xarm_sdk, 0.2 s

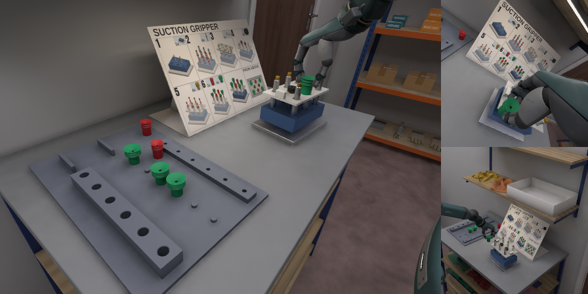R 489 -70 186, 0 1 -100, 98 -20 0, 27, tips 15 25 124, 24 66 125, 6 67 125. Base. Camera 224 507 365, 57 -62 -54, -71 -70 5
arm.set_servo_cartesian([488.5, -70.0, 185.9, 179.9, -0.3, 78.2])
arm.set_gripper_position(236)
arm.move_thumb(14.9, 24.9, 124.3)
arm.move_index(23.8, 65.9, 125.3)
arm.move_middle(5.6, 67.3, 124.8)
base.move(0.0, 0.0, 0.0)

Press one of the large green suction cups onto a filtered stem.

arm.set_servo_cartesian([497.5, -128.6, 198.9, 179.9, 0.4, 71.7])
arm.set_gripper_position(104)
arm.move_thumb(17.3, 50.8, 115.9)
arm.move_index(21.9, 52.8, 121.4)
arm.move_middle(5.4, 55.0, 120.1)
